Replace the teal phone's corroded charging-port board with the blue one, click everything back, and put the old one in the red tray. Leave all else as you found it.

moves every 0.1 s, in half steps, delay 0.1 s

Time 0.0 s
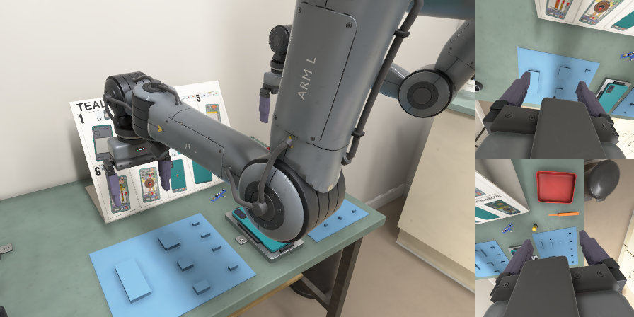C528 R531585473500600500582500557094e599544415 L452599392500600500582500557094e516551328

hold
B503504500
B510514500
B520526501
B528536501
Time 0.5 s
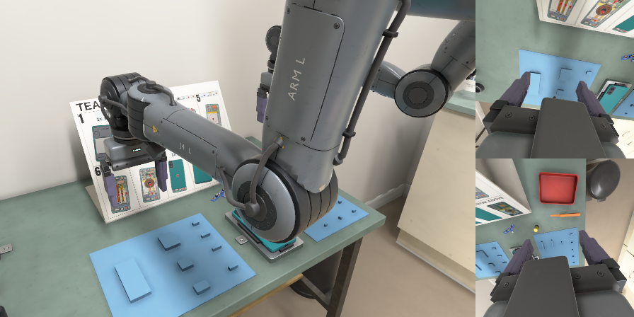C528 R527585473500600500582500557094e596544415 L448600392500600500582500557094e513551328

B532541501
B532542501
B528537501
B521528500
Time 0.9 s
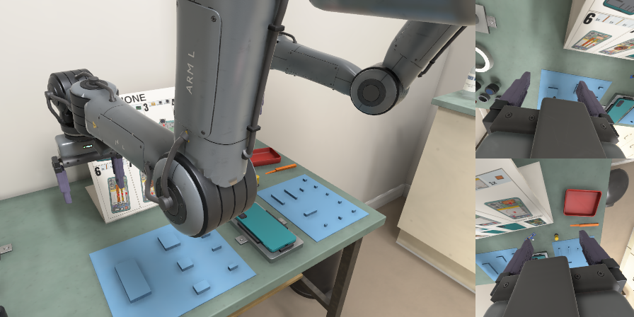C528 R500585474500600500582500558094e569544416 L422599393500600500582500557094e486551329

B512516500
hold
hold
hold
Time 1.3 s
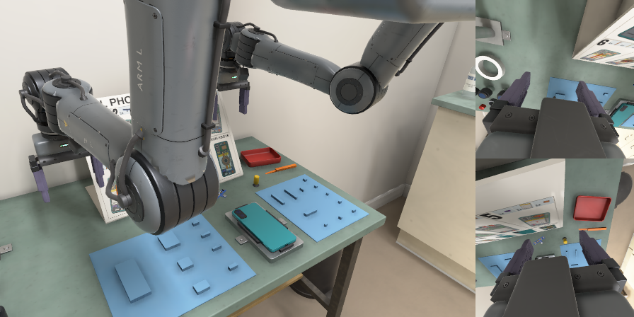C528 R496585475500600500582500558094e564544417 L417600393500600500582500557094e481551329

hold
hold
hold
hold
hold
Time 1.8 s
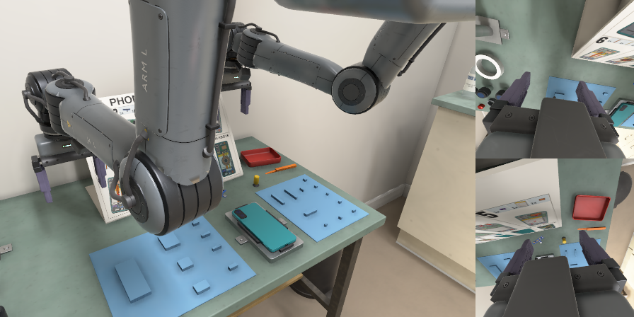C528 R496585475500600500582500558094e564544417 L417599393500600500582500557094e482551329

R496494508506498501500
R494484522514492502500
R487472537524488502500
R478460545534482503500
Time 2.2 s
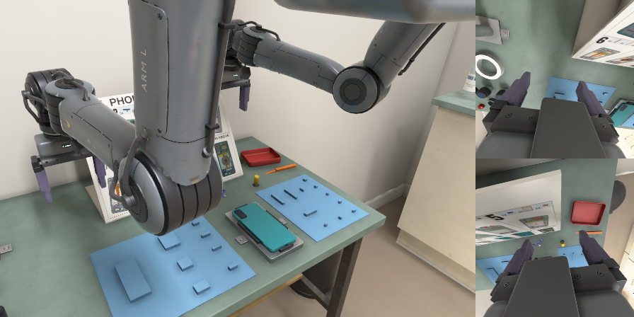C528 R495582478499600507580496561094e565544418 L417599393500600500582500557094e482551329

R471448548541474505500
R466442545545468507500
R459440532547460508500
R455444513547452508500
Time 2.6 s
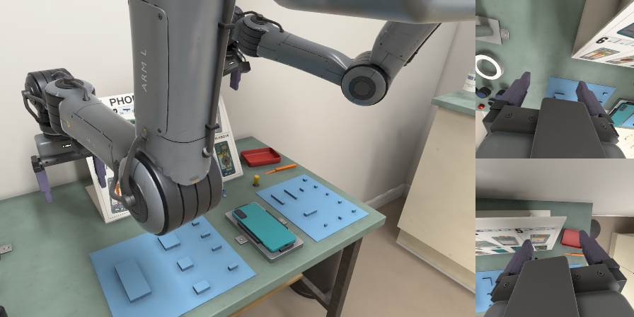C528 R486569488488590541563475574094e574541431 L417599393500600500582500557094e481551329

R459454490545446507500e557472565
R469474463537440503500e563464570
R485500439529434496500e569458568
R511530420517434490500e572456559
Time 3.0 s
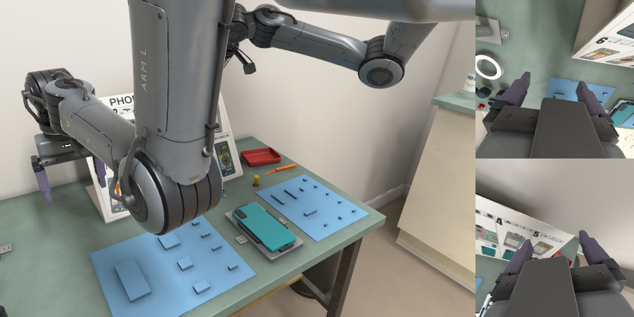C528 R480563481464575555527452583094e587533446 L417599393500600500582500557094e482551329

R544556407505436484500e576454554
R581576400498440477500e577448548
R616590401489446468500e576446541
R647590406482454461500e572444532
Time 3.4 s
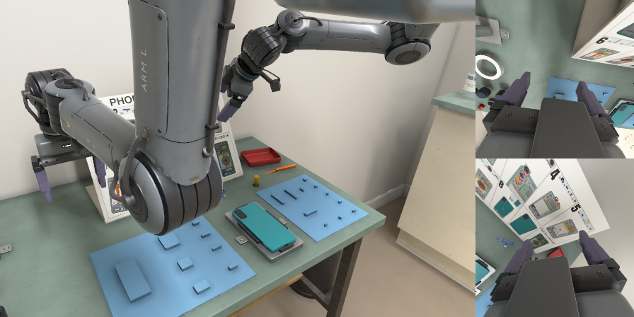C528 R492576462455580540486450585094e600525454 L417599393500600500582500557094e482551329

R667582414478464459500e568444525
R677570424475472459500e561444520
R676552432475480459500e555450515
R661534443477486462500e546456509
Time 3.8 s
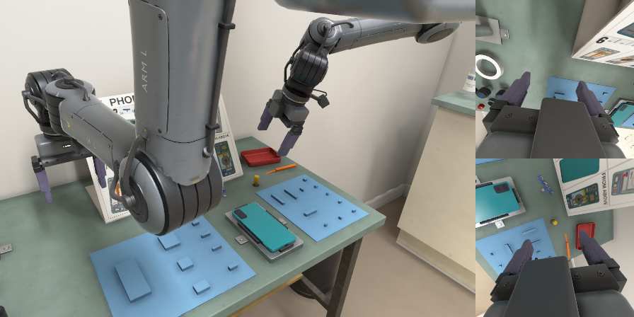C528 R529592444475595516452473584094e615513460 L417599393500600500582500557094e482551329

R641520452480490465500e536464506
R613510462484494472500e527472503
R578504475489496481500e520480500
R542502487493498487500
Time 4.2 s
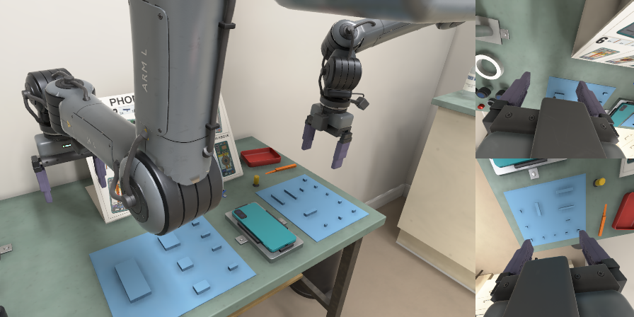C528 R558596435496600502443496582094e625504461 L417599393500600500582500557094e482551329

R516500495
hold
hold
hold
hold
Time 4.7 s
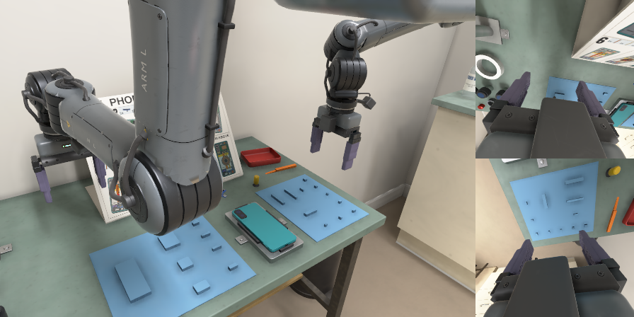C528 R561596433500600500443500582094e626503461 L417599393500600500582500557094e481551329

L499496506501500502500
L498492514502500506500
L498486524503502510500
L499480533504504512500
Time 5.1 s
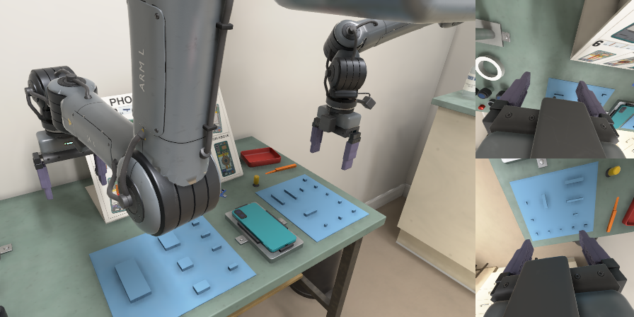C528 R561596433500600500443500582094e626503461 L417598396496600501582503557094e480551329

L500476542505504514500
L504472549507504517500
L510470555510504520500
L521470556510506520500
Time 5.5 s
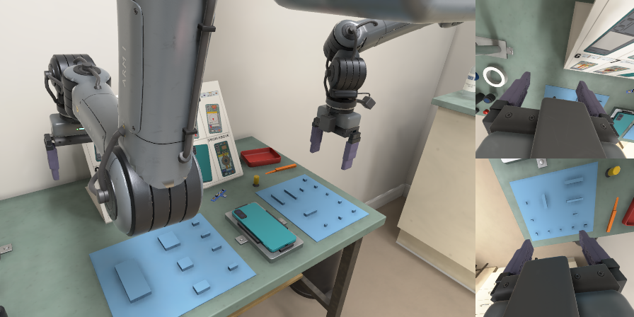C528 R561596434500600500443500582094e626503461 L417592405485599506583510555094e476550328

L532472558512508521500
L544476557514508519500
L556482551515510517500
L568490542515512514500
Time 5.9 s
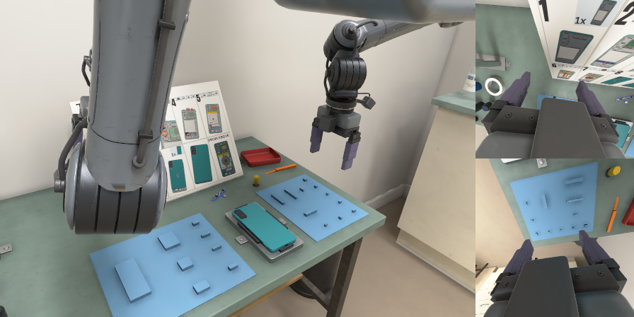C528 R561596433500600500443500582094e626503461 L427586419469594517584519550094e466548322

L577500531515512511500
L586510517516512508500
L594518501514514505500
L598526486511514502500
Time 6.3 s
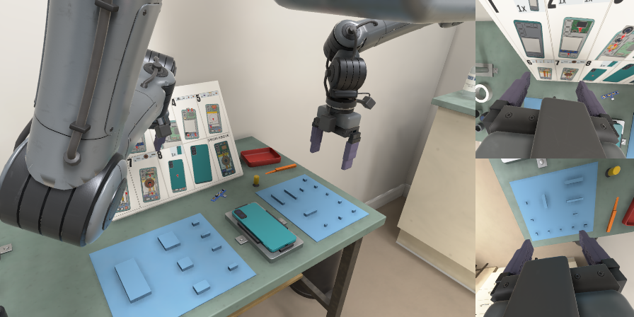C528 R561596434500600500443500582094e626503461 L443587423465589529587520546094e458546318

L598532471510512497500
L593538455508512494500
L590540440506510491500
L583540430502508489500
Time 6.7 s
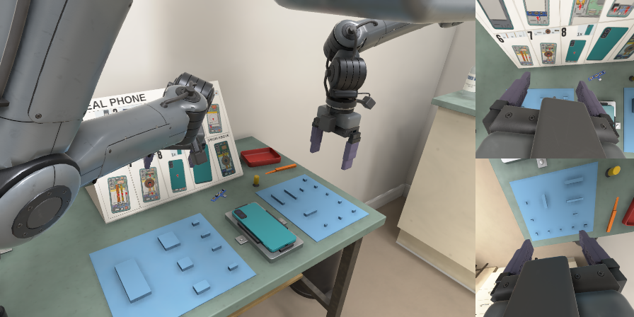C528 R561596433500600500443500582094e626503461 L467596413471587539591514538094e447539310

L575540423499508488500e478480466
L566536420498506487500e475476469
L554532421496504488500e477478472
L548526423496502488500e482482476
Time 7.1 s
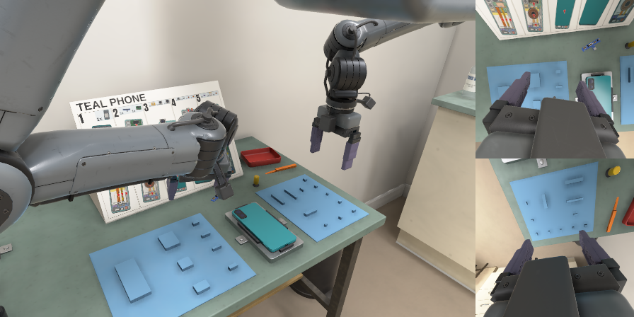C528 R561596433500600500443500582094e626503461 L481604396480590539594506534094e441534304

L540522432496500491500e485484479
L529516442496500491500e487484482
L522512455495500494500e489486485
L515508467496500495500e493492490
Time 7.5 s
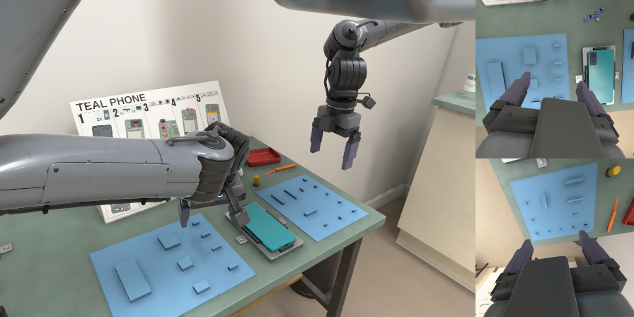C528 R561596434500600500443500582094e626503461 L488608384486592536594501534094e439532301

L510502483
L503500493
L500500500
hold
hold
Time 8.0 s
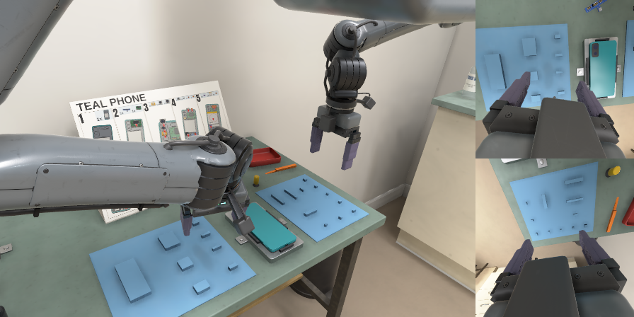C528 R561596433500600500443500582094e626503461 L489608380487593535594500534094e438531300

L507496503497498500492
L519492506496494498500
L543490516492488496500
L564494523487482492500
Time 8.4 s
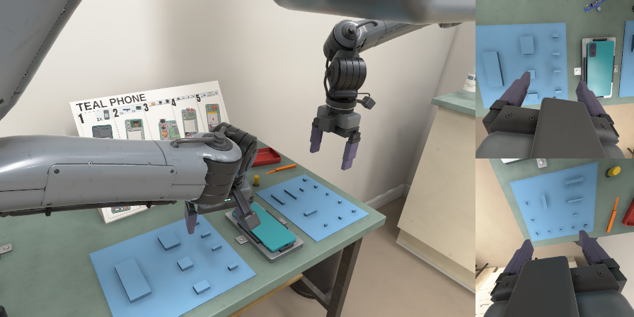C528 R561596433500600500443500582094e626503461 L494607382487594532592500539086e441534304

L580498529483478490500
L587504528481478491500
L583516529485482493500
L574530528489486495500
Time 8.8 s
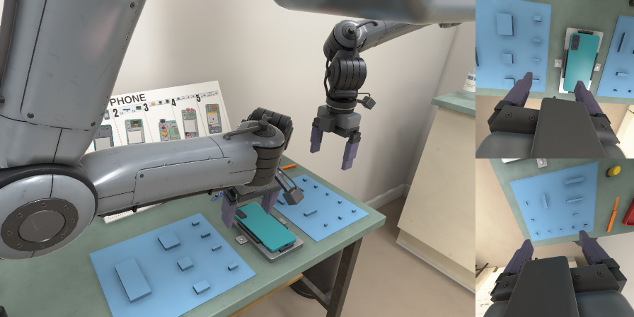C528 R561596434500600500443500582094e626503461 L510607388489598519586499551086e453543312

L562548522493490497500
L553560519
L537552513499500498500
L523534508
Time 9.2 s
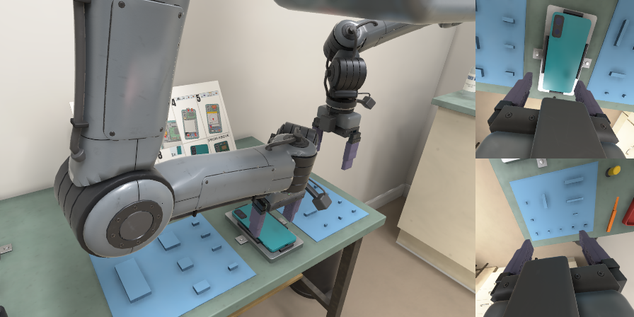C528 R561596434500600500443500582094e626503461 L523618392490598514583500556086e469549319

L510518503
hold
hold
L500498500
hold
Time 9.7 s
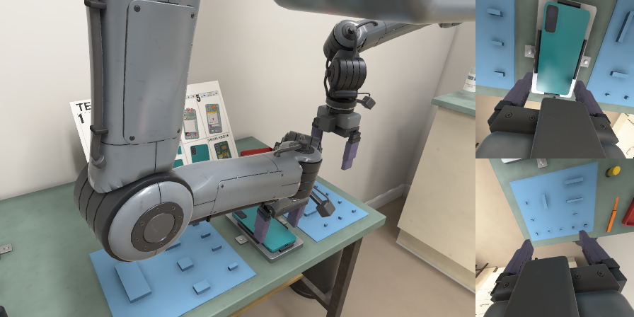C528 R561596433500600500443500582094e626503461 L525622393490599514583500556086e474550319

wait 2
L501504502
L501510502
L501514502
L500514500500498500500
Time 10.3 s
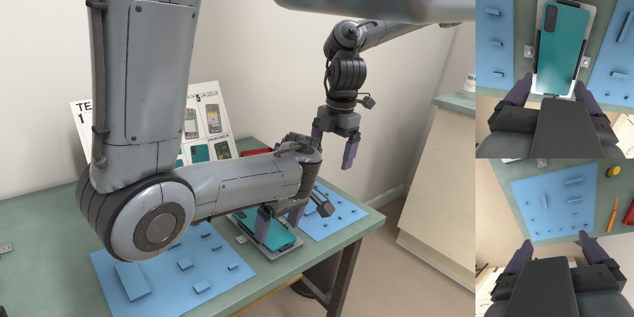C528 R561596434500600500443500582094e626503461 L525623393490599514583500556086e475550319

L500510500
L500506500
hold
hold
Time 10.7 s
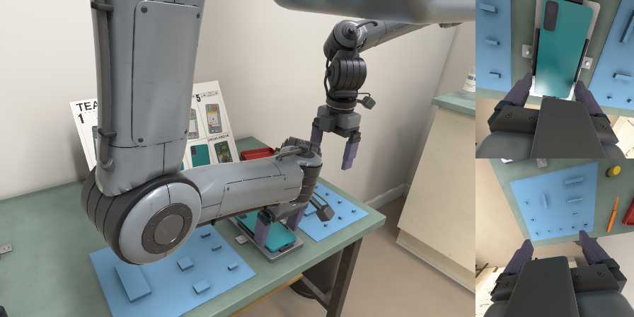C528 R561596433500600500443500582094e626503461 L525625393490599514582500557086e476550319

hold
hold
hold
L500500500500500500482
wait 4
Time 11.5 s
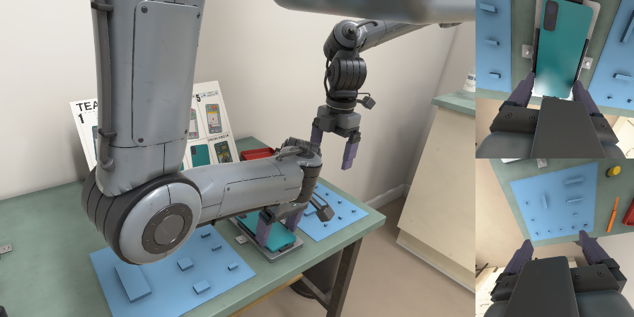C528 R561596433500600500443500582094e626503461 L525625393490599514582500557075e476550319

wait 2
L501496502500500500492
L501486502
L500474500
L500468500
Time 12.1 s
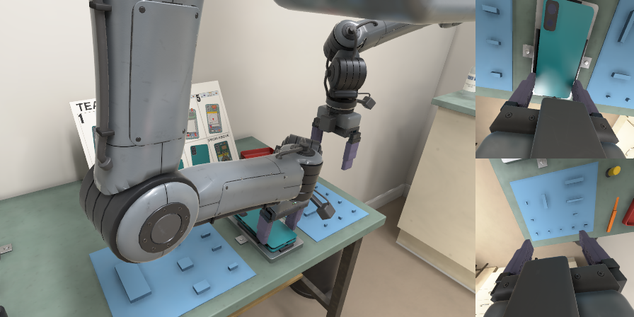C528 R561596434500600500443500582094e626503461 L525622393490599514582500557075e475550320

L500462500
L500468500
hold
hold
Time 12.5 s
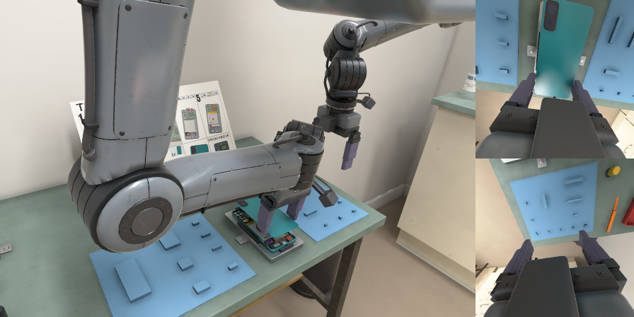C528 R561596434500600500443500582094e626503461 L525616393490599514582500557075e471550322

L500500500
hold
hold
hold
hold
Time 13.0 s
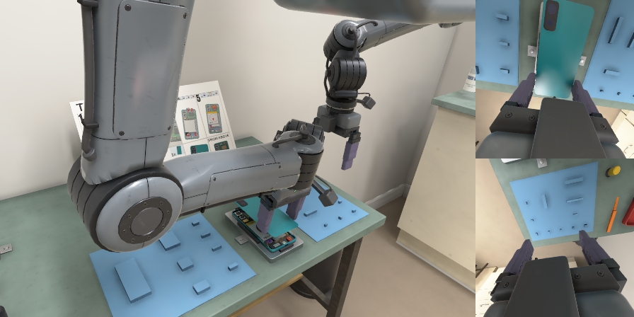C528 R561596433500600500443500582094e626503461 L525616393490599514582500557075e471550322

L484500492
L465500479
L439500463
L420500451
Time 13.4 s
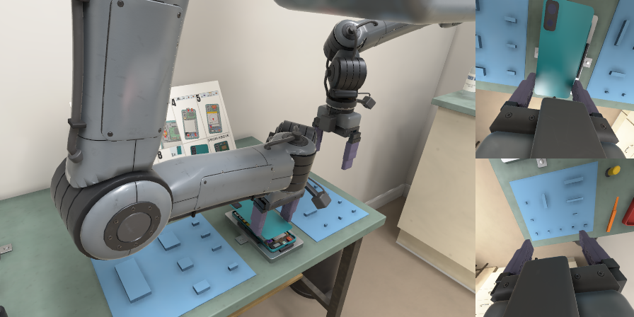C528 R561596434500600500443500582094e626503461 L517616389490599514582500557075e467548315

L411500446
L411502446
L411502448
L410500447
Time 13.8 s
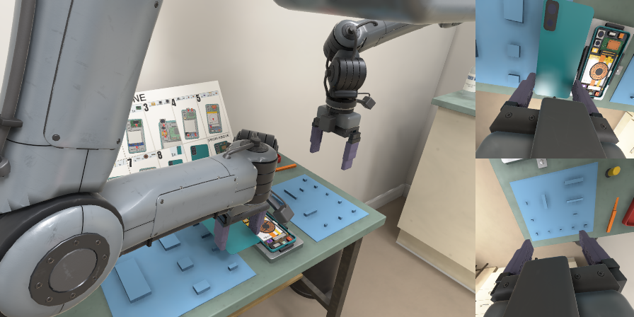C528 R561596433500600500443500582094e626503461 L498616377491599514582500557075e464542292

L410500447
L408500448
L406500449e574464424
L405502448e579472445
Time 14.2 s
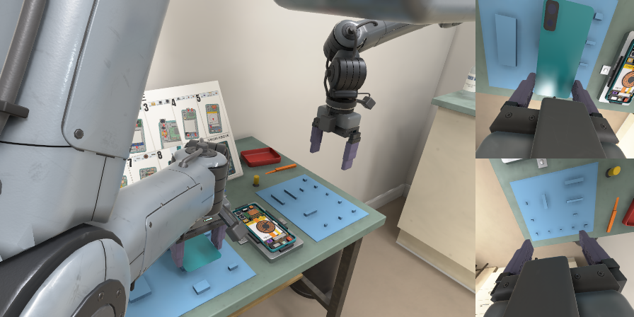C528 R561596433500600500443500582094e626503461 L481616367491599514583500556075e472535276

L408510448e567482469
L416522449e546492489
L437538461e516500501
L458550476497498500500e491506509
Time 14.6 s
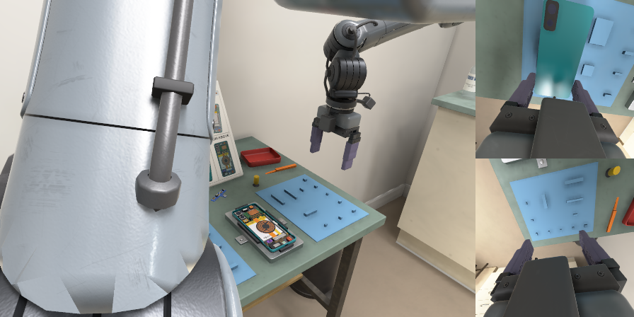C528 R561596433500600500443500582094e626503461 L461621355491599514582500557075e488531268

L477542489e485508511
L490528497500500500500e492506506
L499516498
L500506500
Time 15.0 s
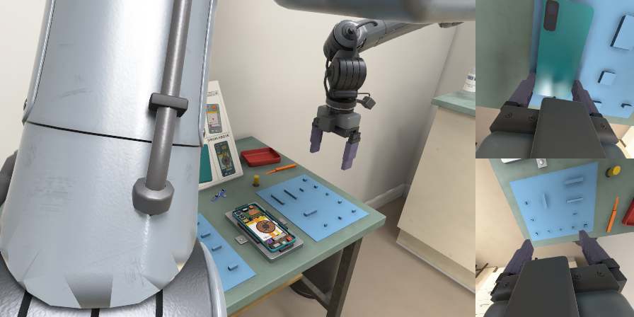C528 R561596433500600500443500582094e626503461 L458628353491599513582500557075e486532270

hold
hold
L500504500500500500511
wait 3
L500500503
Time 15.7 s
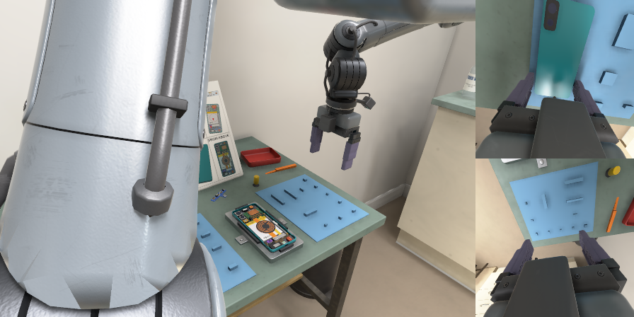C528 R561596433500600500443500582094e626503461 L458628353491599513582500557086e486533270

hold
hold
Le482494496
Le465492493
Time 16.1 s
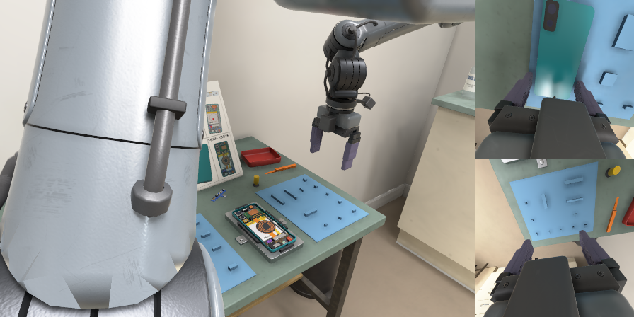C528 R561596434500600500443500582094e626503461 L458628354491599513582500557086e484532270

Le459490495
L500494500
L502482503e490494493
L508466511
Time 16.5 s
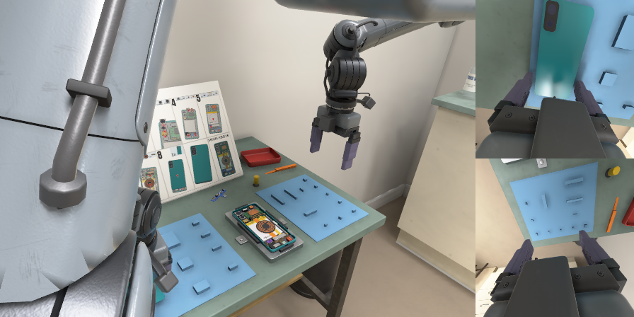C528 R561596433500600500443500582094e626503461 L458628354491599513582500557086e479531269

L515448524500502500500
L527448544500506500500
L537462565503510500500
L543478580503514500500
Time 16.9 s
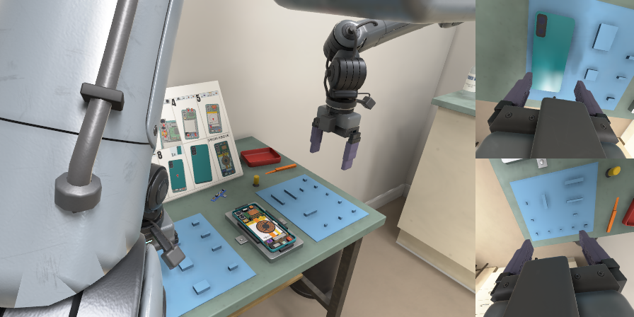C528 R561596433500600500443500582094e626503461 L461618359491599513583500555086e480532270

L549492585503518500500
L552500589503520500500
L550500587503520500500
L550498587503520500500
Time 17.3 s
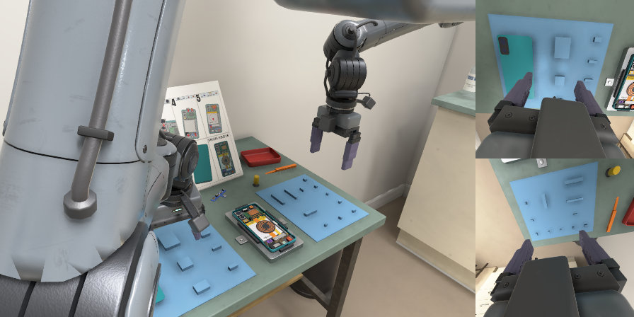C528 R561596433500600500443500582094e626503461 L473616380492598517591500542086e475541285

L552500589503522500500
L552500589503522500500
L550498587503520500500
L550498587502520499500
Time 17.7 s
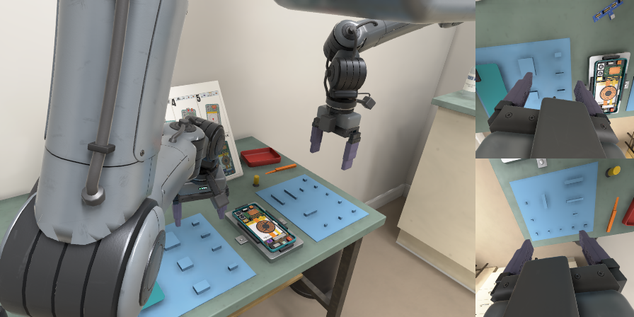C528 R561596434500600500443500582094e626503461 L484615399495598520596500527086e473547303

L552500589502520499500
L553500587504520499500
L552498586504520499500
L550498587503520500500
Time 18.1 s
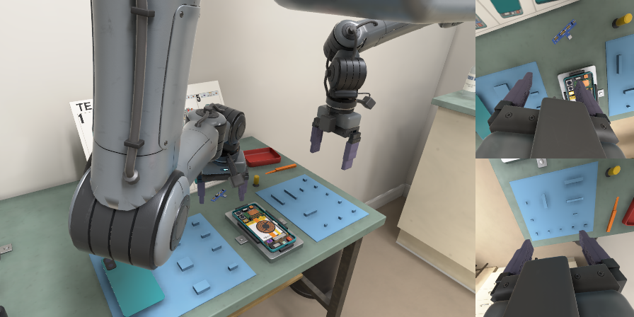C528 R561596434500600500443500582094e626503461 L496615418498597522599499512086e476550322

L552498589503520500500
L550498587503520500500
L552500586503520500500
L551502584503520500500
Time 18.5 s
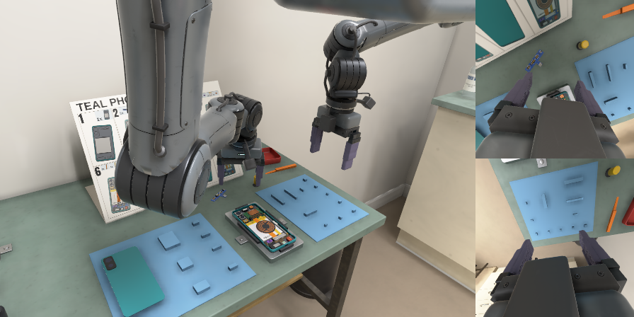C528 R561596433500600500443500582094e626503461 L507615438501597524600500497086e481549342

L548502584503520500500e518474590
L538504566503516500500e515474575
L524508544502508499500
L515508521502504499500
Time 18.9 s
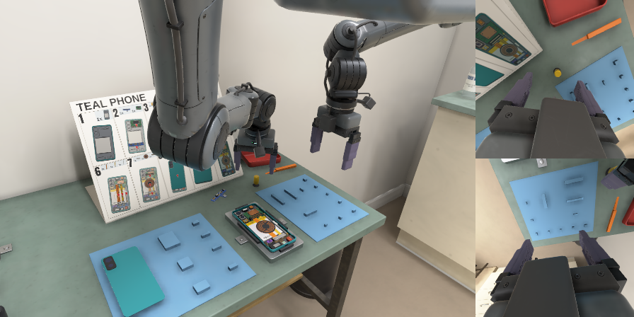C528 R561596434500600501443500582094e626503461 L516616454504597525599500484086e485543359

L506504508
hold
hold
hold
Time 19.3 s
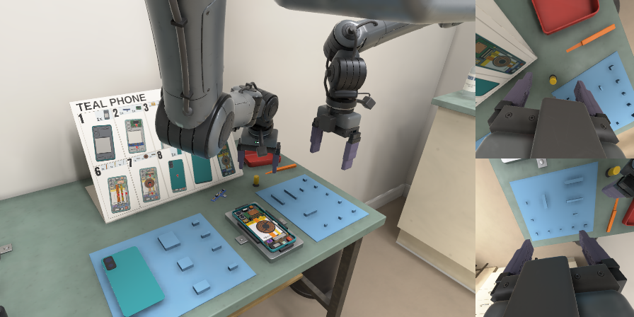C528 R561596433500600500443500582094e626503461 L518617456504597526598500483086e485543360

L499508498500500500460
L499518498500500500460
L498528497500500500460
L498536497
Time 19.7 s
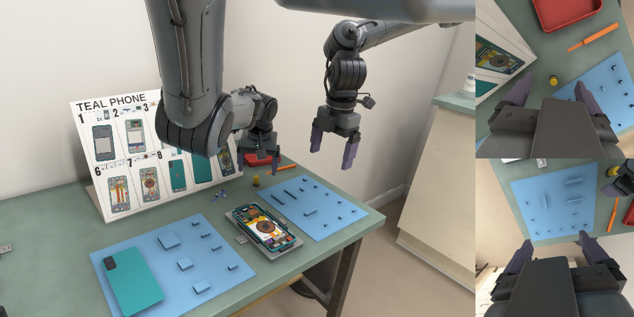C528 R561596434500600500443500582094e626503461 L517621456504597526598500483073e485543360

L499536496500500500471e498492514
L500530497e493490517
L499520498
L500510500
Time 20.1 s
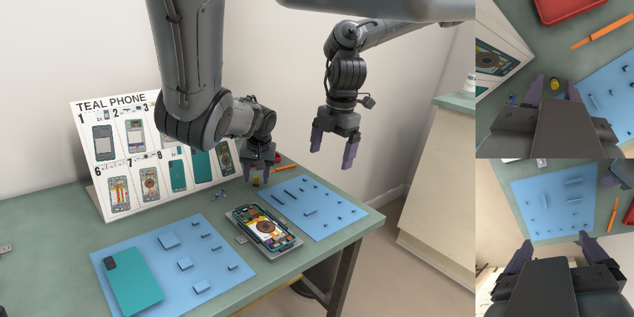C528 R561596434500600500443500582094e626503461 L517627455504597526598500483044e485541363

L500504500
hold
hold
hold
